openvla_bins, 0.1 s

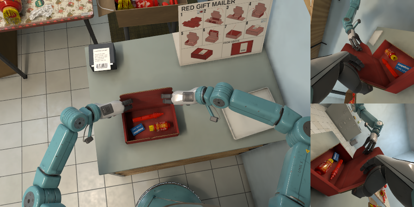R 75 -16 1024, -25 0 97, -97 -3 -25, 57, tips 14 10 124, 21 83 126, 5 82 124. L -136 18 1012, 15 -6 99, -93 34 16, 56, tips 14 -11 124, 21 -82 125, 4 -81 125. Base. Camera 1952, 0 -30 -95

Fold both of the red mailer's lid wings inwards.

125 130 127 124 128 140 153 128 128 128 128 128 128 128 128 128 131 129 127 126 128 114 150 128 128 128 128 128 128 127 127 129 128 128 128
